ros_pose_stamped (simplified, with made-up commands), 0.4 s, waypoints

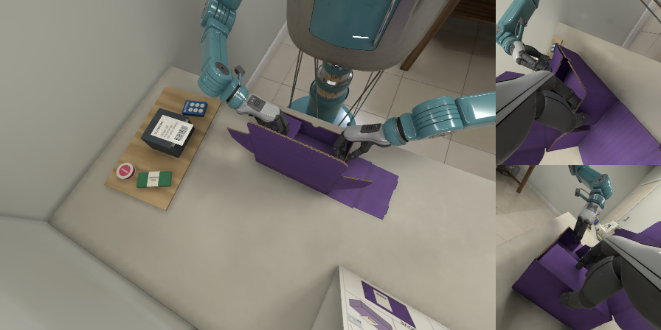R 448 -60 79, 0 31 -95, 2 95 31, 33, tips 15 14 125, 15 79 125, 6 44 74. L 429 151 57, 34 0 -94, 2 100 0, 0, tips 15 -40 124, 20 -52 125, 4 -53 124. Base. Camera 753 84 657, -28 -26 -93, -48 87 -10
right_pose: {position: {x: 0.4480, y: -0.0599, z: 0.0793}, orientation: {x: 0.008, y: 0.988, z: 0.156, w: 0.000}}
right_gripper: {position: 0.0330}
right_thumb: {thumb_x: 0.0147, thumb_y: 0.0136, thumb_z: 0.1247}
right_index: {index_x: 0.0153, index_y: 0.0794, index_z: 0.1252}
right_middle: {middle_x: 0.0063, middle_y: 0.0437, middle_z: 0.0741}
left_pose: {position: {x: 0.4286, y: 0.1505, z: 0.0570}, orientation: {x: 0.007, y: 0.985, z: -0.001, w: 0.172}}
left_gripper: {position: 0.0000}
left_thumb: {thumb_x: 0.0148, thumb_y: -0.0395, thumb_z: 0.1237}
left_index: {index_x: 0.0205, index_y: -0.0517, index_z: 0.1252}
left_middle: {middle_x: 0.0045, middle_y: -0.0527, middle_z: 0.1241}
base: {forward: 0.0000, left: 0.0000, turn_left: 0.000}

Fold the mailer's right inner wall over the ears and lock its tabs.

right_pose: {position: {x: 0.4488, y: -0.0604, z: 0.0762}, orientation: {x: 0.012, y: 0.992, z: 0.123, w: -0.001}}
right_gripper: {position: 0.0262}
right_thumb: {thumb_x: 0.0147, thumb_y: 0.0187, thumb_z: 0.1242}
right_index: {index_x: 0.0152, index_y: 0.0748, index_z: 0.1251}
right_middle: {middle_x: 0.0063, middle_y: 0.0438, middle_z: 0.0745}
left_pose: {position: {x: 0.4285, y: 0.1505, z: 0.0569}, orientation: {x: 0.007, y: 0.984, z: -0.003, w: 0.179}}
left_thumb: {thumb_x: 0.0173, thumb_y: -0.0575, thumb_z: 0.1167}
left_index: {index_x: 0.0197, index_y: -0.0381, index_z: 0.1191}
left_middle: {middle_x: 0.0047, middle_y: -0.0479, middle_z: 0.1214}
base: {forward: -0.0001, left: 0.0000, turn_left: 0.000}
